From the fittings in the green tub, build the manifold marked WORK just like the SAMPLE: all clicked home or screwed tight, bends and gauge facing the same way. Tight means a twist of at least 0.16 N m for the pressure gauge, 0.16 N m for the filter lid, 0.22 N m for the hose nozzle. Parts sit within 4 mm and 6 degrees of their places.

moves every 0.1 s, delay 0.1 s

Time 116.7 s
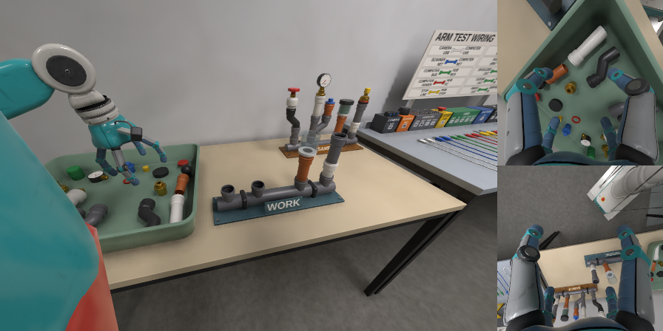C533 R593482289500600500427500568126t500427623i572500623m500572623r428500623e608435218 L433555339509598515532512406102t500558623i558500623m500443623r442500623e382520280 E543533

L452512482494501505500
L453513481495501504500
L454515480496501504500
L456518479497501504500
L462520480498500503500
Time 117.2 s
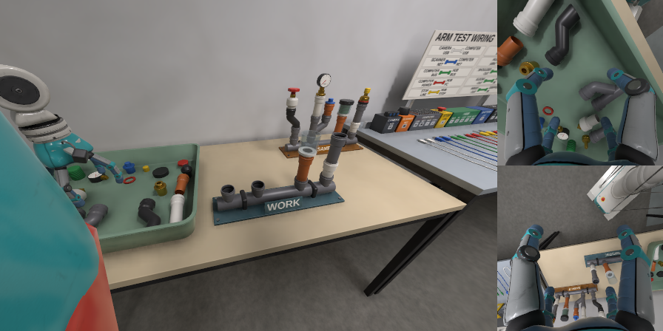C533 R593482289500600500427500568126t500427623i572500623m500572623r428500623e608435218 L405565327501600505529504405102t500558623i558500623m500443623r442500623e374510259 E543533

L469521482498500502500
L479521487
L488520492
L494514496
L498506498
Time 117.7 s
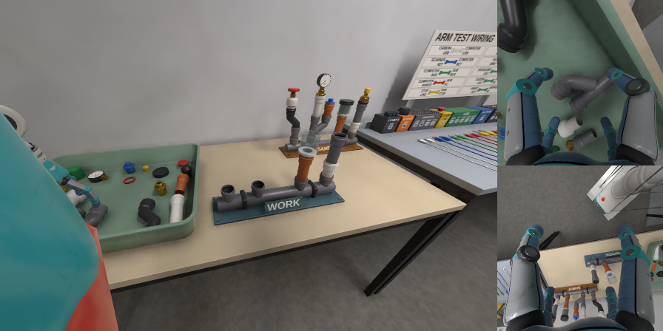C533 R593482289500600500427500568126t500427623i572500623m500572623r428500623e608435218 L395576321499600503529503404102t500558623i558500623m500443623r442500623e375509251 E543533

hold
hold
hold
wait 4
L499500500
L496508502
